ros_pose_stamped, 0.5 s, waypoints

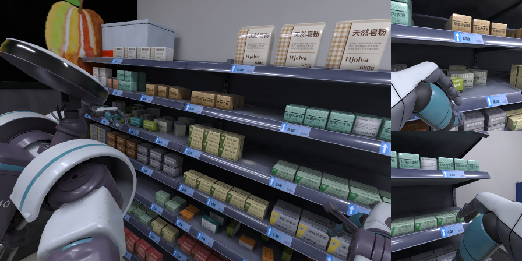R 530 -728 1164, 73 26 -63, 63 -60 49, 119, tips 21 -14 152, 30 130 154, 6 130 154. L 600 411 1175, 32 -65 -69, -91 -1 -41, 13, tips 21 -42 154, 30 -74 154, 6 -75 154. Base. Camera -118 -607 1501, 80 54 -26, 58 -81 10
right_pose: {position: {x: 0.5298, y: -0.7275, z: 1.1645}, orientation: {x: 0.788, y: 0.440, z: 0.425, w: 0.072}}
right_gripper: {position: 0.1190}
right_thumb: {thumb_x: 0.0213, thumb_y: -0.0136, thumb_z: 0.1519}
right_index: {index_x: 0.0299, index_y: 0.1296, index_z: 0.1536}
right_middle: {middle_x: 0.0058, middle_y: 0.1303, middle_z: 0.1545}
left_pose: {position: {x: 0.6002, y: 0.4107, z: 1.1747}, orientation: {x: 0.601, y: -0.696, z: 0.379, w: 0.099}}
left_gripper: {position: 0.0128}
left_thumb: {thumb_x: 0.0212, thumb_y: -0.0416, thumb_z: 0.1536}
left_index: {index_x: 0.0296, index_y: -0.0744, index_z: 0.1545}
left_middle: {middle_x: 0.0060, middle_y: -0.0752, middle_z: 0.1542}
base: {forward: 0.0000, left: 0.0000, turn_left: 0.000}

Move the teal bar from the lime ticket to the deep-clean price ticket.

right_pose: {position: {x: 0.5299, y: -0.7273, z: 1.1646}, orientation: {x: 0.788, y: 0.440, z: 0.425, w: 0.072}}
right_thumb: {thumb_x: 0.0212, thumb_y: -0.0135, thumb_z: 0.1519}
right_index: {index_x: 0.0300, index_y: 0.1295, index_z: 0.1536}
right_middle: {middle_x: 0.0057, middle_y: 0.1302, middle_z: 0.1545}
left_pose: {position: {x: 0.6003, y: 0.4108, z: 1.1747}, orientation: {x: 0.602, y: -0.696, z: 0.378, w: 0.099}}
left_gripper: {position: 0.0129}
left_thumb: {thumb_x: 0.0215, thumb_y: -0.0409, thumb_z: 0.1529}
left_index: {index_x: 0.0296, index_y: -0.0738, index_z: 0.1546}
base: {forward: -0.0089, left: 0.0418, turn_left: 0.000}
